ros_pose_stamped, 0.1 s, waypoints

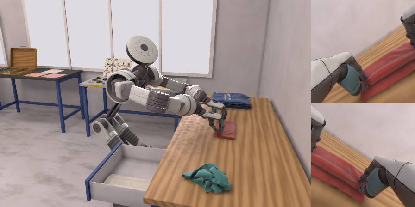R 768 -31 843, 34 3 -94, 94 9 34, 0, tips 22 42 153, 30 61 154, 4 59 153. L 748 198 842, 34 3 -94, -94 -9 -34, 1, tips 20 -39 153, 29 -61 154, 6 -61 155. Base. Camera 1018 -1728 1587, -38 87 -31, 92 40 0
right_pose: {position: {x: 0.7685, y: -0.0312, z: 0.8433}, orientation: {x: 0.662, y: 0.730, z: 0.128, w: 0.116}}
right_gripper: {position: 0.0000}
right_thumb: {thumb_x: 0.0216, thumb_y: 0.0418, thumb_z: 0.1531}
right_index: {index_x: 0.0304, index_y: 0.0605, index_z: 0.1543}
right_middle: {middle_x: 0.0038, middle_y: 0.0586, middle_z: 0.1535}
left_pose: {position: {x: 0.7476, y: 0.1984, z: 0.8425}, orientation: {x: -0.727, y: 0.664, z: -0.118, w: 0.128}}
left_gripper: {position: 0.0012}
left_thumb: {thumb_x: 0.0196, thumb_y: -0.0395, thumb_z: 0.1527}
left_index: {index_x: 0.0293, index_y: -0.0608, index_z: 0.1543}
left_middle: {middle_x: 0.0056, middle_y: -0.0614, middle_z: 0.1552}
base: {forward: 0.0000, left: 0.0000, turn_left: 0.000}

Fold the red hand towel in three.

right_pose: {position: {x: 0.7685, y: -0.0314, z: 0.8424}, orientation: {x: 0.662, y: 0.730, z: 0.127, w: 0.116}}
right_gripper: {position: 0.0005}
right_thumb: {thumb_x: 0.0226, thumb_y: 0.0548, thumb_z: 0.1481}
right_index: {index_x: 0.0294, index_y: 0.0605, index_z: 0.1523}
right_middle: {middle_x: 0.0058, middle_y: 0.0656, middle_z: 0.1525}
left_pose: {position: {x: 0.7478, y: 0.1986, z: 0.8425}, orientation: {x: -0.727, y: 0.664, z: -0.118, w: 0.129}}
left_gripper: {position: 0.0000}
left_thumb: {thumb_x: 0.0226, thumb_y: -0.0535, thumb_z: 0.1477}
left_index: {index_x: 0.0293, index_y: -0.0608, index_z: 0.1523}
left_middle: {middle_x: 0.0056, middle_y: -0.0674, middle_z: 0.1532}
